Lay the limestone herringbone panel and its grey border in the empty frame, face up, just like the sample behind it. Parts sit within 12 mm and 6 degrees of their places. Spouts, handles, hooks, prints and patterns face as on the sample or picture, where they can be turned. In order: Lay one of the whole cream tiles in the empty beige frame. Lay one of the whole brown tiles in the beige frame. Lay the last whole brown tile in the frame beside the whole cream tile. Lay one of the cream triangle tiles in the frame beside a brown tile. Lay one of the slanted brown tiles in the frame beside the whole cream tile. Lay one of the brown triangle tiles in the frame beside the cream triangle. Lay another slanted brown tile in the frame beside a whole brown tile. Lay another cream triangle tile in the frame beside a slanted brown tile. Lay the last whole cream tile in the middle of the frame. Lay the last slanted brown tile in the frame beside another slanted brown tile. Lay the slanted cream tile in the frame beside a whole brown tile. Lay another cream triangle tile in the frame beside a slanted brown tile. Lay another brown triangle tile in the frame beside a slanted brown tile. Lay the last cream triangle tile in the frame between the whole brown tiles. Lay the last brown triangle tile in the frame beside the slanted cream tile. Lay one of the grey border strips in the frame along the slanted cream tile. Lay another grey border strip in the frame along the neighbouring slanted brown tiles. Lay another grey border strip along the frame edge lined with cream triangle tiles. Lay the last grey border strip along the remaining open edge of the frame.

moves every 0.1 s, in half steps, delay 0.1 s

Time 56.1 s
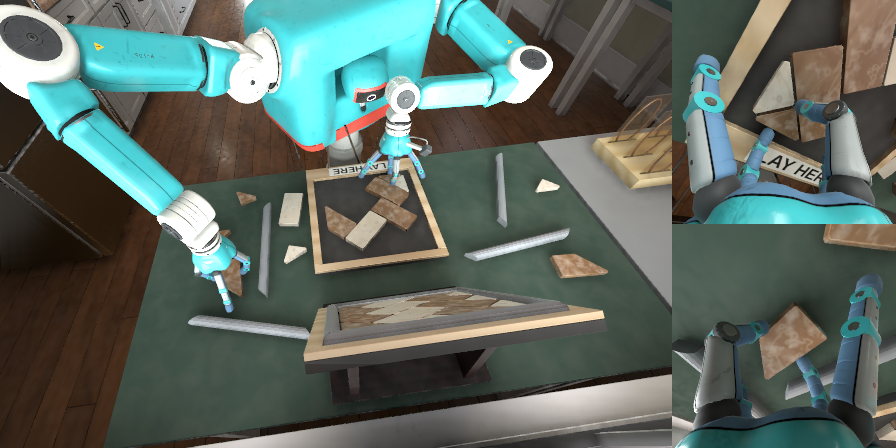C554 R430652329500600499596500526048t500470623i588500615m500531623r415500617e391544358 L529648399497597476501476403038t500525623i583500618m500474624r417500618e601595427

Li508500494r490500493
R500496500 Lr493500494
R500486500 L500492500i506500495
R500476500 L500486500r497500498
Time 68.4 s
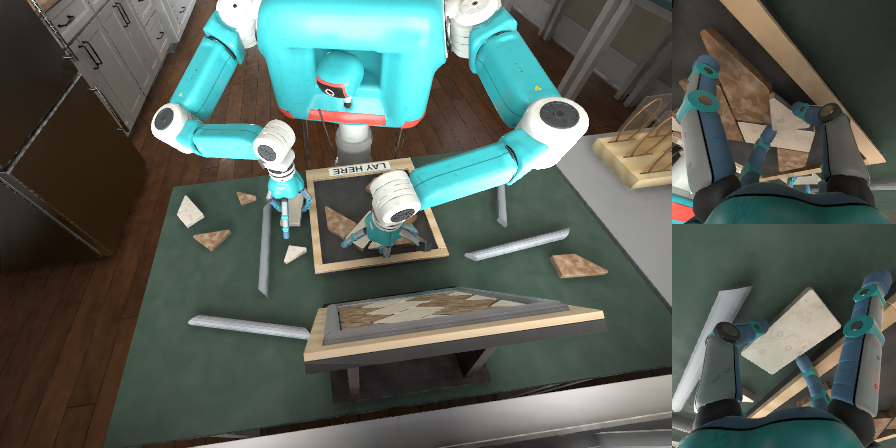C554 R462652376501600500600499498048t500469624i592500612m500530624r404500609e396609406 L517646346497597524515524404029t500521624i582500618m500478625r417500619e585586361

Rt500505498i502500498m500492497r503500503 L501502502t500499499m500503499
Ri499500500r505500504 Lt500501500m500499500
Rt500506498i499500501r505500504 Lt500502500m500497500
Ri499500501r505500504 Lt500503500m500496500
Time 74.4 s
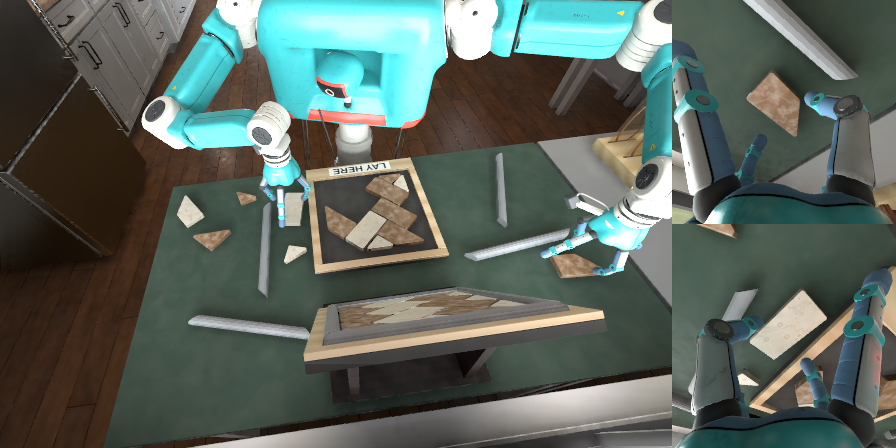C554 R461642378501600500600499497063t500462623i592500612m500538623r407500611e395603404 L624642333500600500491500600063t500538623i596500609m500461623r404500609e639565400

hold
R501508502
R501520502
R499530503
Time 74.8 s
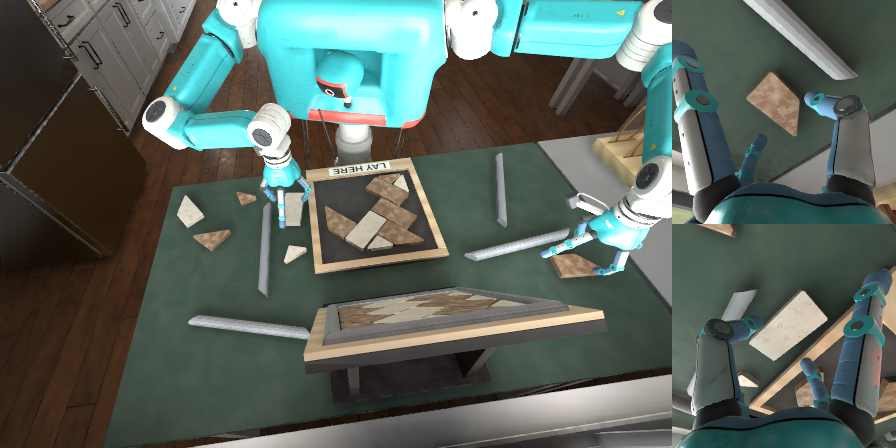C554 R461644378501600500600499497063t500462623i592500612m500538623r407500611e395603404 L624642333500600500491500600063t500538623i596500609m500461623r404500609e639564400

R500534500
R500530500
R500520500t500504500m500496500
R499508503t500512500m500488500
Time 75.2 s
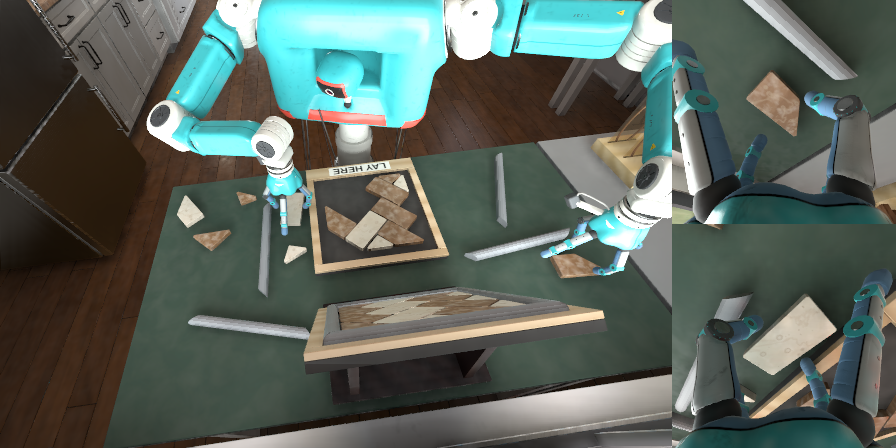C554 R461651378501600500600499497062t500462623i592500612m500537623r407500611e395607406 L624642333500600500491500600063t500538623i596500609m500461623r404500609e639564400

Rm500488500
R501500502t500501500m500499500
Rt500499499i502500498m500496498r499500499
Ri499500500r501500501
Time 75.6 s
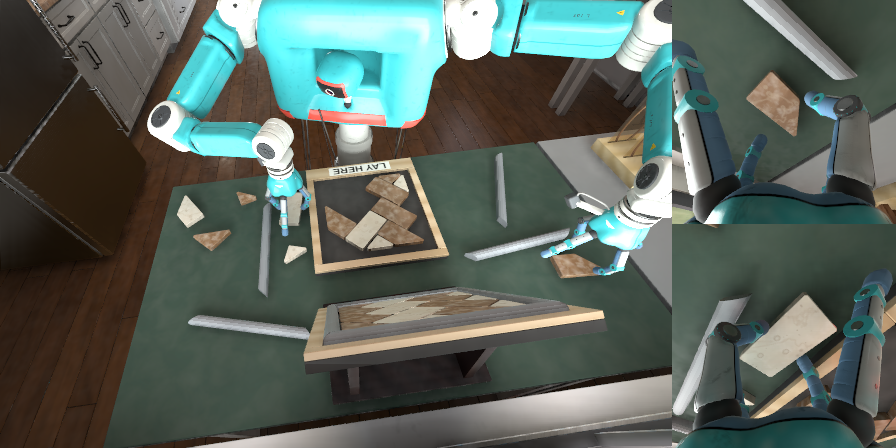C554 R461652378501600500600499497050t500469623i592500612m500532623r407500611e395607406 L624642333500600500491500600063t500538623i596500609m500461623r404500609e639564400

R500496500t500506499i499500501m500491498r502500502
R498486501i499500501m500493499r503500502
R498476501t500506499
R501470502i499500500m500494499r502500501
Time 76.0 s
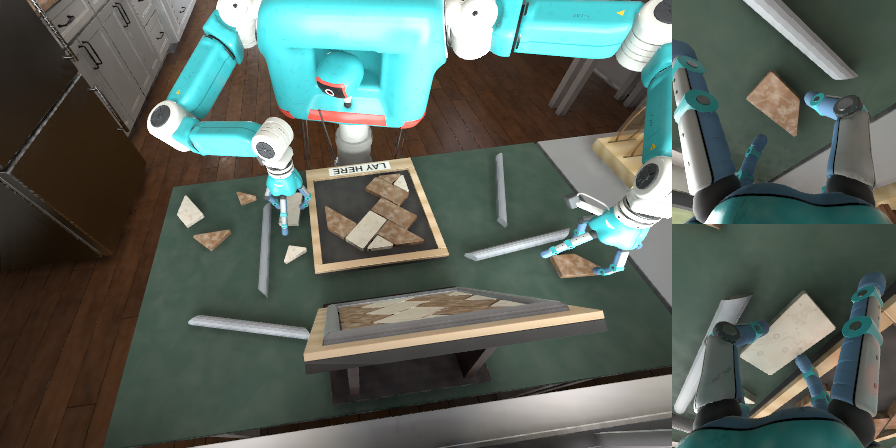C554 R461651378501600500600499497046t500470623i589500614m500529623r409500613e395607406 L624642333500600500491500600063t500538623i596500609m500461623r404500609e639564400

R501468502t500503499m500495499r504500502
R503468501499498498500t500503499r505500503
R501476502t500498501i508500493m500502501r492500494
R501488502500498500500t500501500i506500495m500498500r492500494
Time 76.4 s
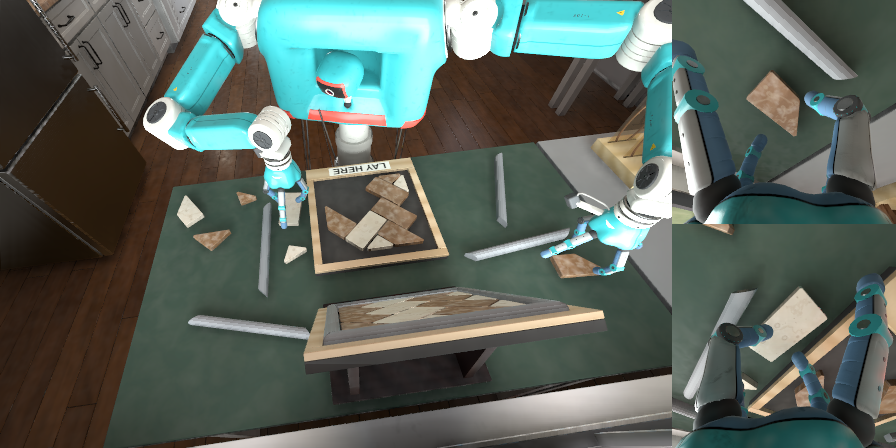C554 R461645378501600500600499498034t500475621i588500615m500522621r414500616e394604405 L624642333500600500491500600063t500538623i596500609m500461623r404500609e639564400

Rt500500502i507500495m500502502r491500493
Rt500501500i502500498m500498500r497500498
Rt500501500i500500501m500497499r499500500
Rt500496500i499500501m500502500
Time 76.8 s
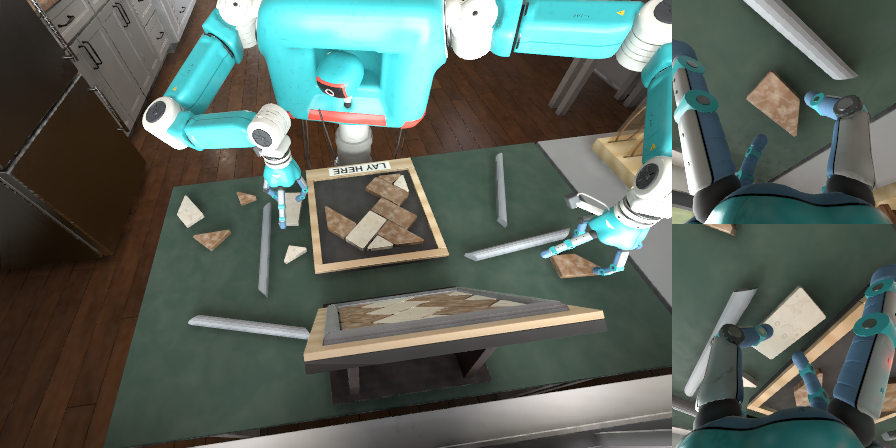C554 R461644378501600500600499498034t500475623i595500609m500523622r405500609e394604404 L624642333500600500491500600063t500538623i596500609m500461623r404500609e639564400

Rt500490501i501500499m500512501r500500499
Rt500487501m500517502r498500498
Ri502500499m500514501
Rt500494500
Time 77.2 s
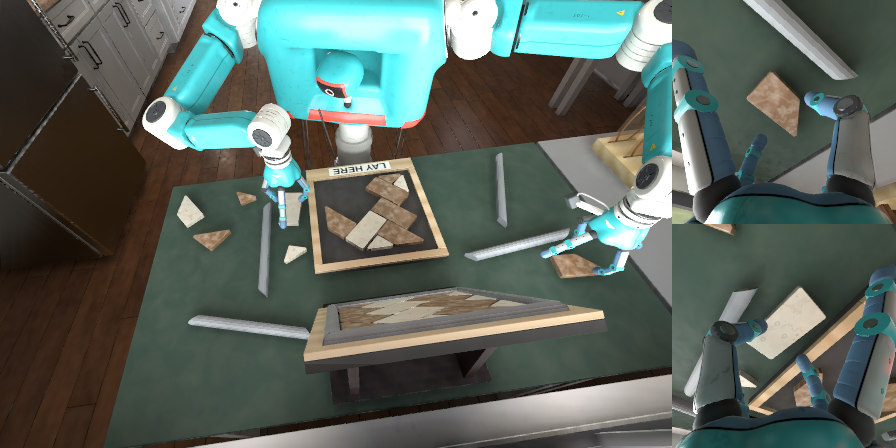C554 R461644378501600500600499498054t500465623i595500609m500533623r406500611e394604404 L624642333500600500491500600063t500538623i596500609m500461623r404500609e639564400

hold
hold
R498500501i501500499
R496508502
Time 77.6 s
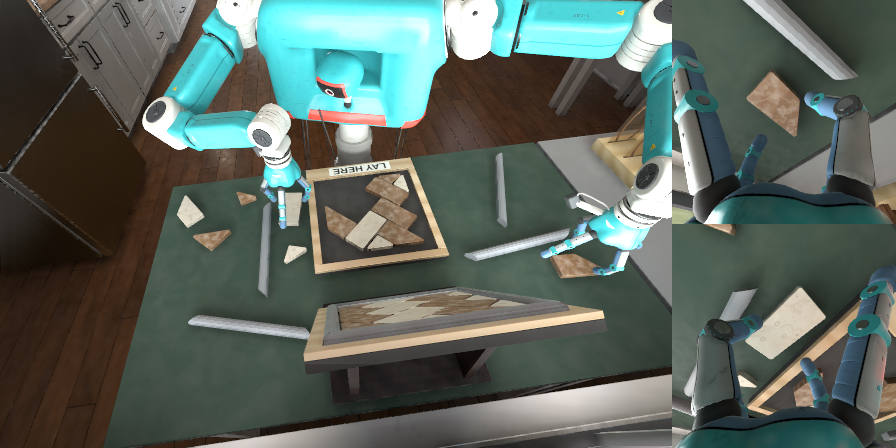C554 R461644378501600500600499499063t500461623i595500610m500538623r405500610e394604404 L624642333500600500491500600063t500538623i596500609m500461623r404500609e639564400

R496518502
R496528502
R496530502
R498524501
